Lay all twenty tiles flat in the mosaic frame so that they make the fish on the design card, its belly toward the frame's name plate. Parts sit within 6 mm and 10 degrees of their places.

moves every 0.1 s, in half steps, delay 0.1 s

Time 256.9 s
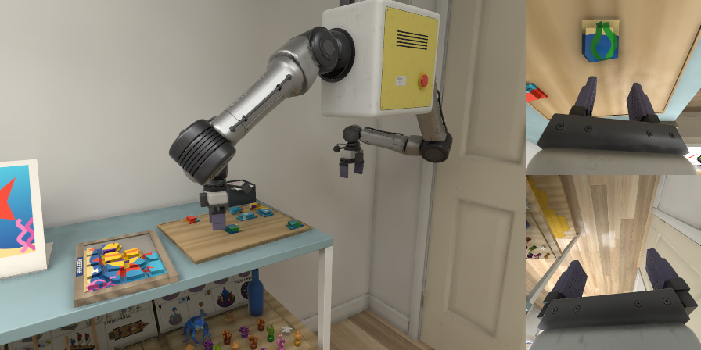C513 R593589624500600500578500563094e662551582 L460595500500600500527500404050e465526422

hold
L500502500
hold
hold
L523500520500504500500
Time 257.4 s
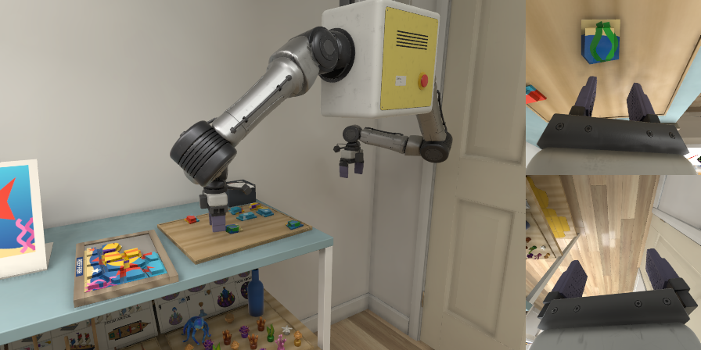C513 R593589625500600500578500563094e662551582 L460597500500600500527500404050e466527422

L547500540500508500500
L553500548500508500500
L543500538500506500500
L523502520
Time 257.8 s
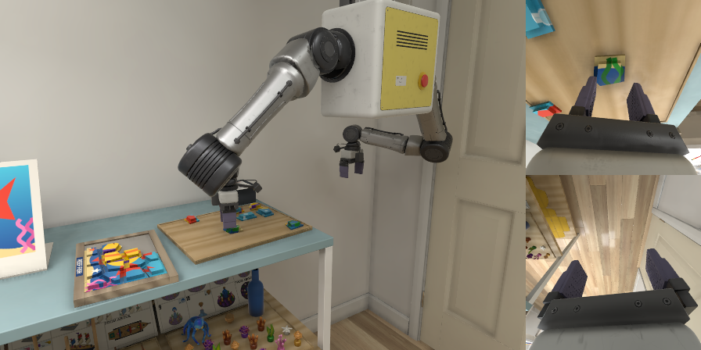C513 R593589625500600500578500563094e662551582 L469597508500600500523500403050e468533427

L508508507
L500508500
L502506499
hold
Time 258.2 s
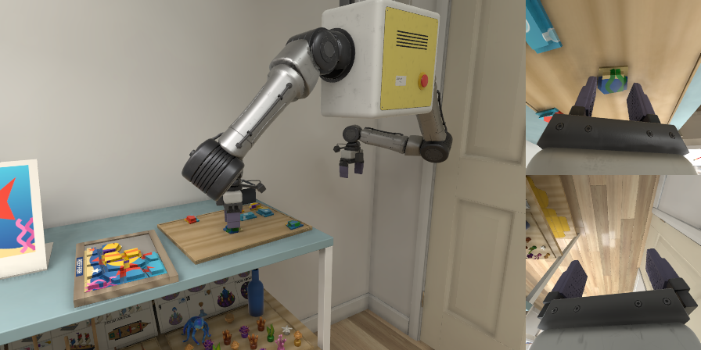C513 R593589624500600500578500563094e662551582 L470598510500600500522500402050e469537429

hold
hold
L500506500
L501514502500502500500
L501516502
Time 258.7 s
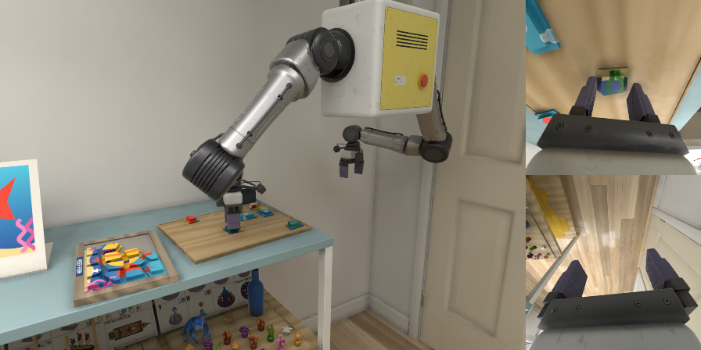C513 R593589625500600500578500563094e662551582 L470599510500600500522500402050e469537429

L501514502
L500508500
hold
hold
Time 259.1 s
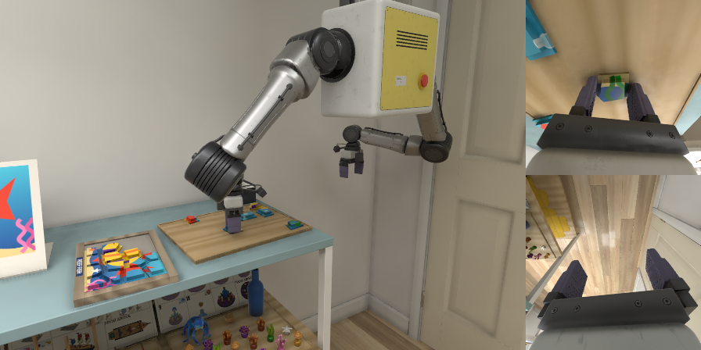C513 R593589625500600500578500563094e662551582 L471602510500600500521500402050e470538430

L499500498500500500483
hold
hold
hold
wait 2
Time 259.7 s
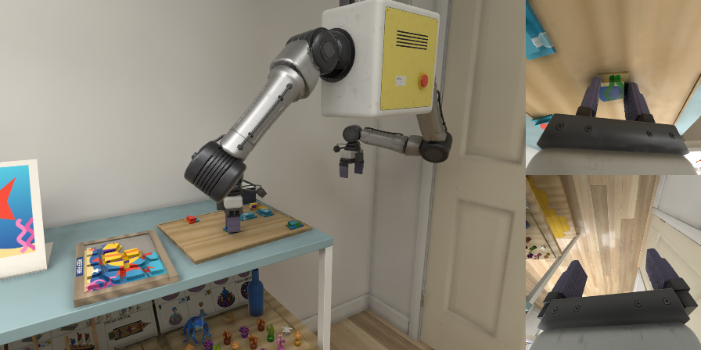C513 R593589625500600500578500563094e662551582 L471602510500600500521500402039e470538430

hold
L500500500500500500496
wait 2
L500476500
L497454500500496500500
L474456495500476500500e494486489
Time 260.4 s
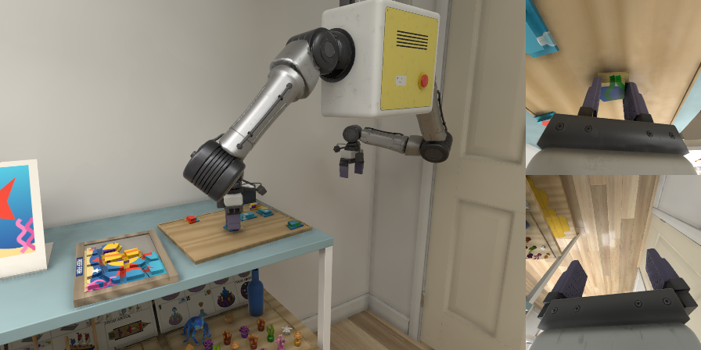C513 R593589625500600500578500563094e662551582 L471600510500600500521500402036e469537430

L448470487500452500500
L426482478500430500500
L410490473500416500500
L402496473500410500500e508502491
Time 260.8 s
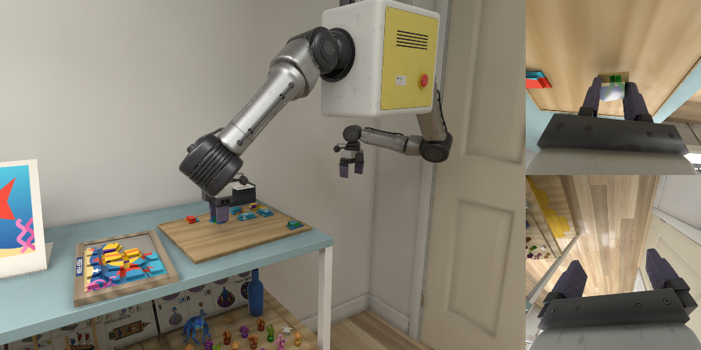C513 R593589625500600500578500563094e662551581 L461592507500600500551500414036e468534426

L404498475500410500500e512512499
L404500475500410500500e510516507
L402500473498410501500e508518514
L402500473498408501500
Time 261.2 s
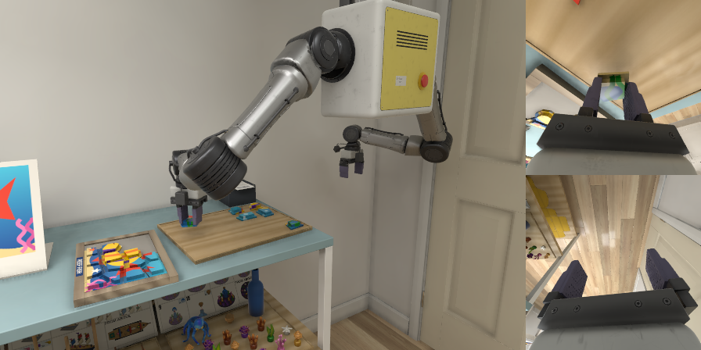C513 R593589625500600500578500563094e662551582 L437592500501600500597499474036e470535426

L404500475498408501500
L404500475498410501500
L402498473500410503500
L402498473500410503500
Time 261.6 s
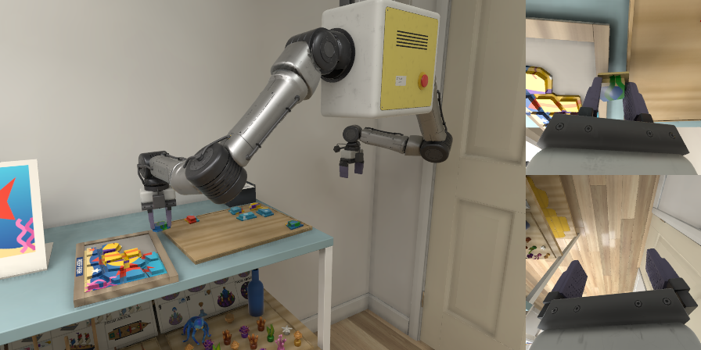C513 R593589625500600500578500563094e662551582 L416592494501600500591499541036e470539432

L402500473500410503500
L401500474498410501500
L401500474500408500500
L401500474498408501500
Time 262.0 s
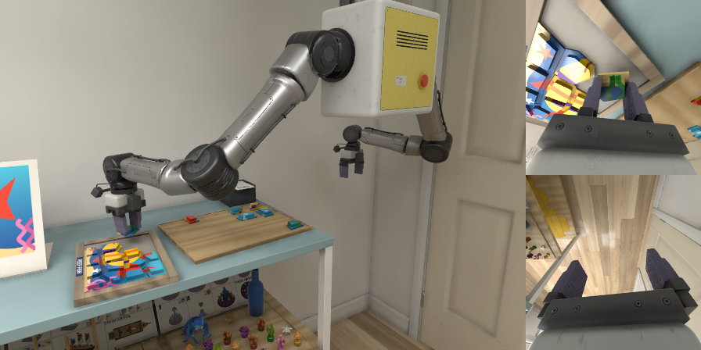C513 R593589624500600500578500563094e662551582 L398592488501600500552500585036e465541443

L405500476498412501500
L423502480500430503500
L445504486500450503500
L470510493497474502500
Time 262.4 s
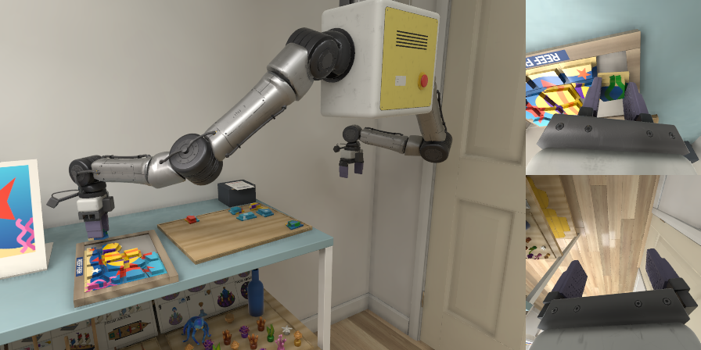C513 R593589625500600500578500563094e662551582 L377593483501600501487499599036e456536457

L489514498
L498514501498500501500
L500510500
L498504501
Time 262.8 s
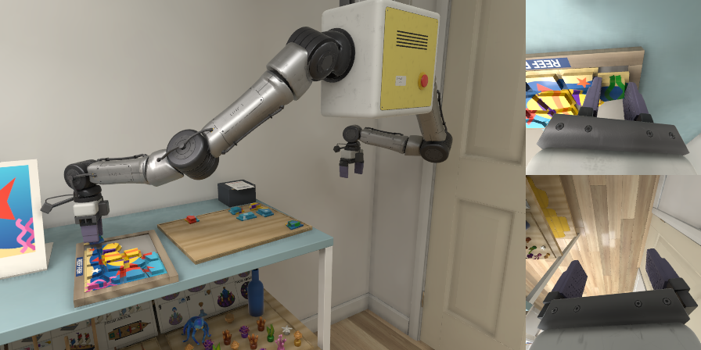C513 R593589625500600500578500563094e662551582 L375596482500600500480500598036e453534462

hold
hold
hold
L500502500
L500506500
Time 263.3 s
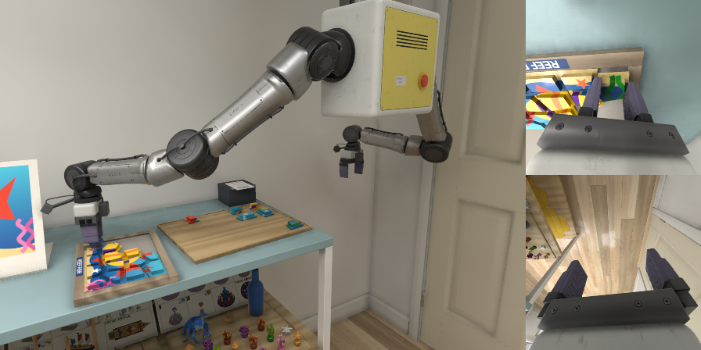C513 R593589625500600500578500563094e662551582 L375596482500600500480500598036e453534462

L500510500
L500512500
L500510500
L500510500
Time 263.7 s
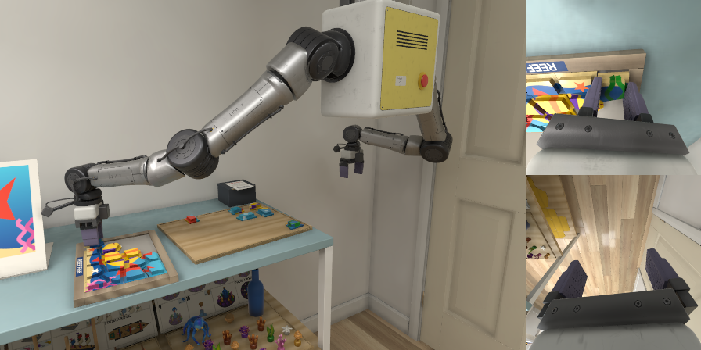C513 R593589625500600500578500563094e662551582 L375598482500600500480500598036e452534463

L500508500
L500508500
L499508498
L499506498
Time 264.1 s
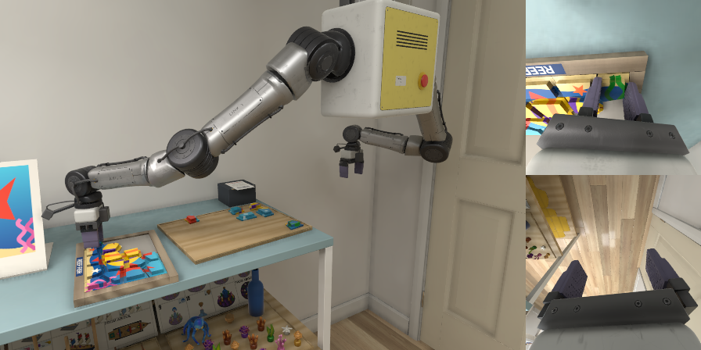C513 R593589625500600500578500563094e662551582 L375600482500600500480500598036e452534464

hold
hold
L500500500500500500510
L500500500500500500504
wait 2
